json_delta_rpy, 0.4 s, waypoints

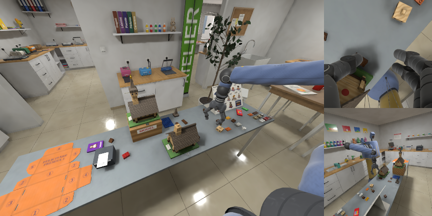R 656 -555 175, -2 -1 -100, -75 -66 2, 60, tips 0 -42 176, 15 40 178, -15 41 178. Base. Camera 140 -28 768, 78 -18 -61, -23 -97 0

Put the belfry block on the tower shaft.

{"arm": {"position": {"x": 15.9, "y": -130.3, "z": -99.7}, "rotation": {"roll": -0.3, "pitch": -0.3, "yaw": -20.3}, "thumb": {"thumb_x": 0.0, "thumb_y": -0.3, "thumb_z": 0.0}, "index": {"index_x": 0.0, "index_y": 0.3, "index_z": 0.0}, "middle": {"middle_x": 0.0, "middle_y": 0.3, "middle_z": 0.0}}}
